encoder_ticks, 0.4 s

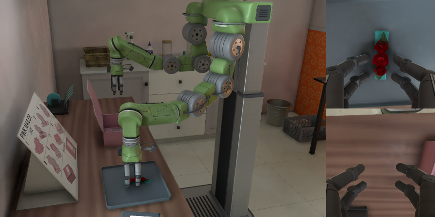R joints 4 -16 93 41 67 -156 -27, 503 -229 951, 3 0 -100, 0 100 0, 55, tips 18 -36 146, 18 35 147, -18 36 146, -18 -35 147. L joints 28 13 49 40 45 -127 -78, 531 437 820, 0 0 -100, 9 100 0, 42, tips 18 29 147, 18 -29 146, -18 -28 146, -18 29 146. Torso joints 671. Base. Camera 678 1402 1475, -24 -90 -36, -97 25 2
2097,1868,3103,2513,2809,274,1735,55,18,-36,146,18,35,147,-18,36,146,-18,-35,147,2365,2191,2607,2506,2559,602,1161,42,18,29,147,18,-29,146,-18,-28,146,-18,29,146,671,0,0,2048

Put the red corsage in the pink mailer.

2097,1869,3103,2512,2809,274,1735,55,18,-36,146,18,36,147,-18,36,146,-18,-36,147,2365,2191,2606,2506,2558,602,1161,33,18,24,147,18,-25,146,-18,-24,146,-18,24,146,671,0,0,2048
